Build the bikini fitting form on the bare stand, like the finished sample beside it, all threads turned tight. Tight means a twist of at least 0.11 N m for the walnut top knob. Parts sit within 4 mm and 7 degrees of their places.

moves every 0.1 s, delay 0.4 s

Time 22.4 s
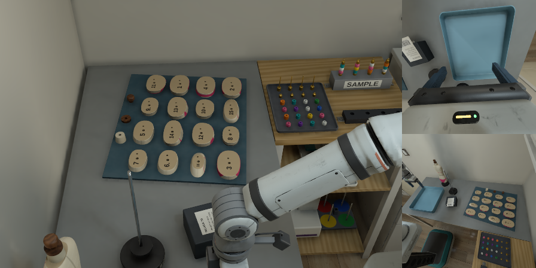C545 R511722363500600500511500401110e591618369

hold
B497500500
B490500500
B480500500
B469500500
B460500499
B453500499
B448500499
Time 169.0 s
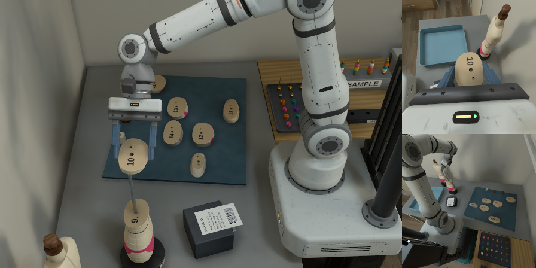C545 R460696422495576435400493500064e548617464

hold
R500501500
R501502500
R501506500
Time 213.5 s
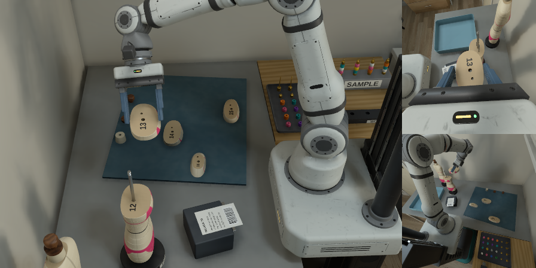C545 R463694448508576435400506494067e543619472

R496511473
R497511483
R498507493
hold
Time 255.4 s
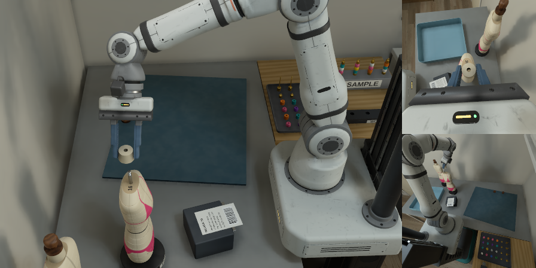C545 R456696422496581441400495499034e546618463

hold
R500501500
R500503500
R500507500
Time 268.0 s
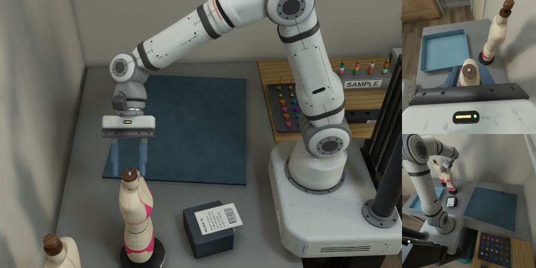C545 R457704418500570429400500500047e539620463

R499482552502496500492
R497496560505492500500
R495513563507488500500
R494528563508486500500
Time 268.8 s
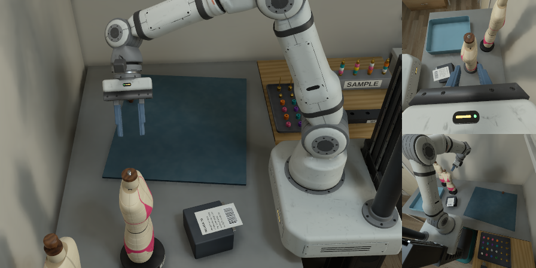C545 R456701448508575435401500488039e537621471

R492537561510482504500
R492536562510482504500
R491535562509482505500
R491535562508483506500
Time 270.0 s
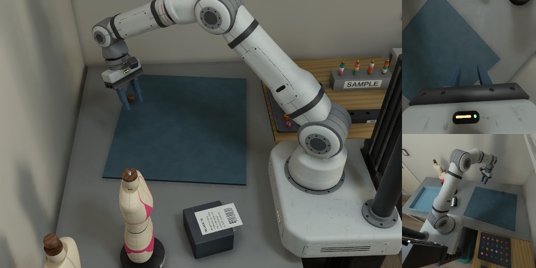C545 R445743524523595478433499426039e508647497

R486529563505482510500
R486530562505482510500
R486530558504483509500
R488530547503485508500
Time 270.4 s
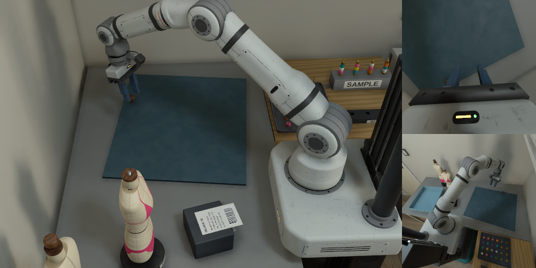C545 R440755549516598491455499411039e503659508

R491531534502489506500
R495526519501494504500
R497520508
R499510502501499501500
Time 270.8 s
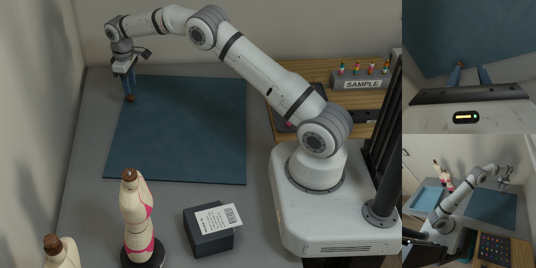C545 R435767574505600499477500403039e501674520

hold
hold
hold
R498508501500500500497
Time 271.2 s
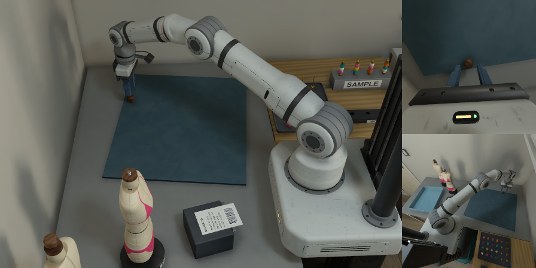C545 R433776581500600500484500401039e500685526

R497516501
R498521501
R499519501
R500516500
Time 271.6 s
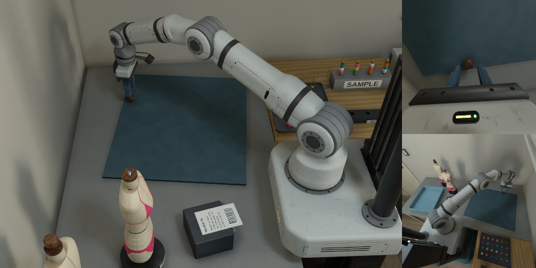C545 R433777581500600500485500401039e500685526

R500513500
R500508500
hold
hold
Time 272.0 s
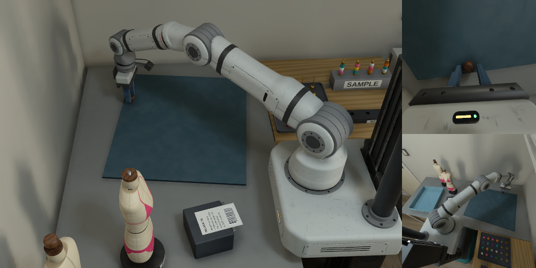C545 R432784581500600500485500401036e499691526

R500499500500500500479
hold
hold
hold
hold
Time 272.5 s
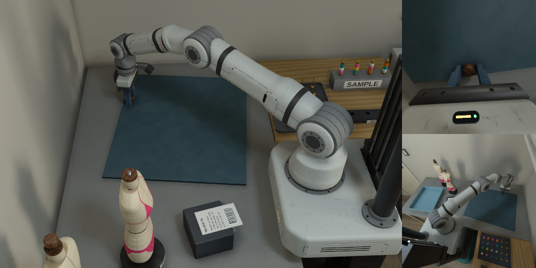C545 R432787581500600500485500401036e498694527

hold
R501488499
R501474496500498500500
R502460486500490500500
R504455473499481499500
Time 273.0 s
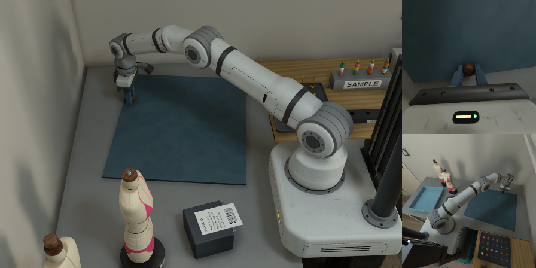C545 R432787581500600500485500401026e498694527

R505453460500472499500
R507453451500466499500
R508454446500463499500
R508455445500462498500
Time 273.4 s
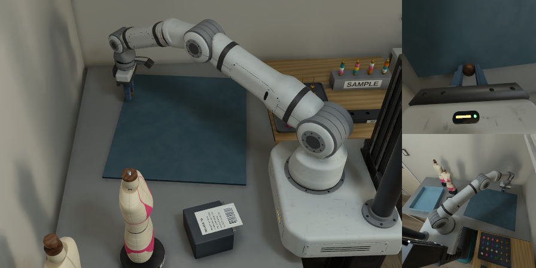C545 R432778579500600500490500400026e499685525

R508456444500462498500
R508456444500462499500
R508457443500461499500
R508458443500461499500
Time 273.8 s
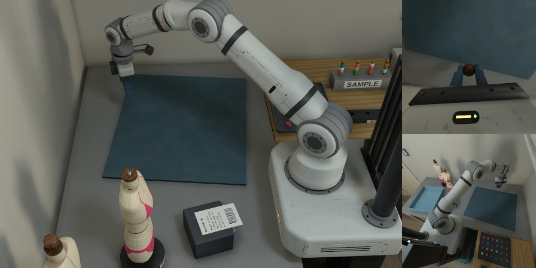C545 R435759561501600501534501406026e504662513

R507460442500461499500
R508461442500461500500
R509462442499460500500
R509464442499460500500
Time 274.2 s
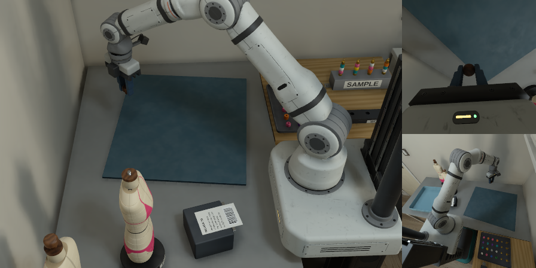C545 R438742538501600503578501438026e512643498

R508466442499461499500
R508467441500461499500
R508468441500461500500
R509470441499461500500
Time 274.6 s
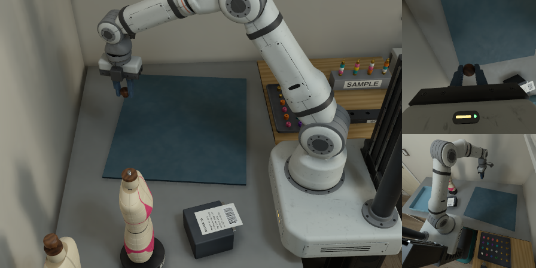C545 R442726514500600504599501489026e522631483

R509472441498461499500
R510475440499460499500
R510477440499460499500
R510478440499461499500
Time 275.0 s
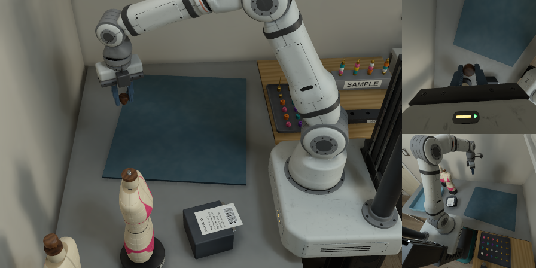C545 R445712490499600504590500543026e532623472

R510480439499462499500
R510483438499463499500
R510488440499470499500
R509493445499479499500
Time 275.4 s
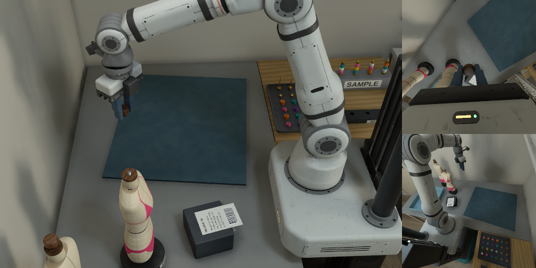C545 R449702465498600502553499585026e540620465

R508498450499487499500
R507501456499492499500
R505503466
R503503478500499500500
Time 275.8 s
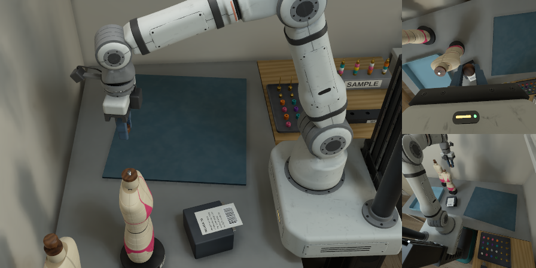C545 R454695441499600501505499600026e544619458

R502501489
hold
hold
hold
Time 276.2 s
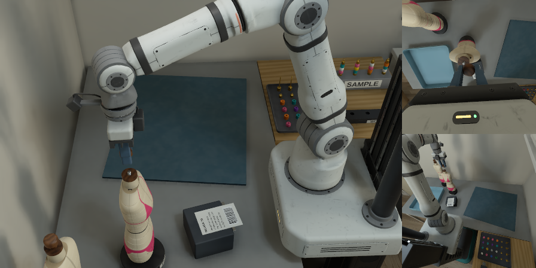C545 R457695422500600500491500600026e543620453

hold
R500506501
R500512502
R499513502
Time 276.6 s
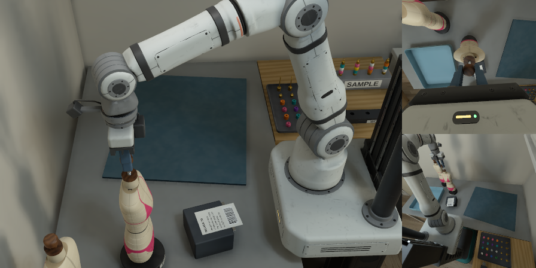C545 R457695420500600500491500600026e542620452

R499509501
R500506500
R501505500
hold
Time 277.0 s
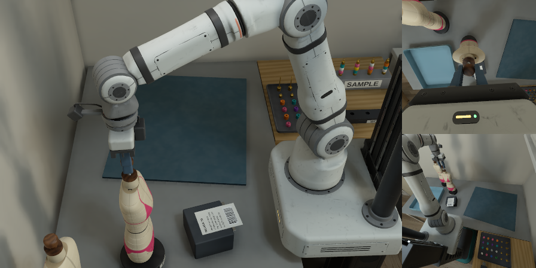C545 R457698420500600500491500600026e542620452

R500501500
hold
R500501500
R500501500500504500500
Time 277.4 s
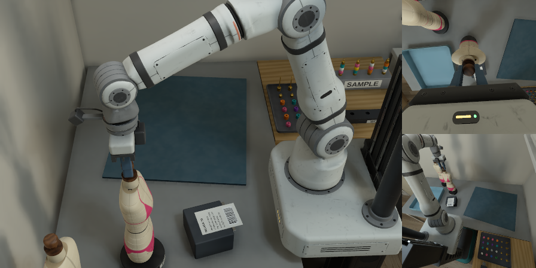C545 R457701420500600500491500600026e541620452

R500501500500523500500
R500501500500543500500
R499501500500555500500
R499501500500558500500
R499501499500558500500
R499501499500558500500
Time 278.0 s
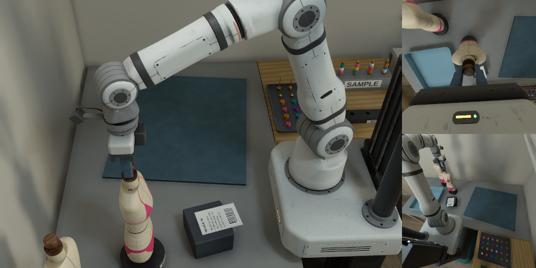C545 R457701420500600500503500600026e541620452

R498501499500558500500
R498501499500558499500
R498501499500558500500
R498501500500558500500
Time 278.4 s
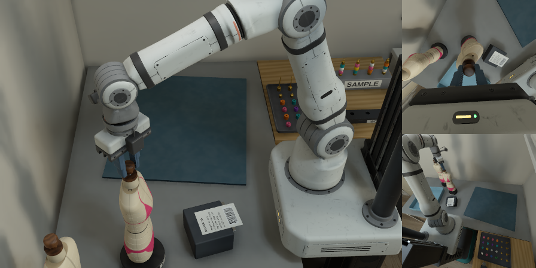C545 R457701420500600500573500568026e541620452

R498501500500558500500
R498501500500558500500
R498501500500558500500
R498501500500558500500
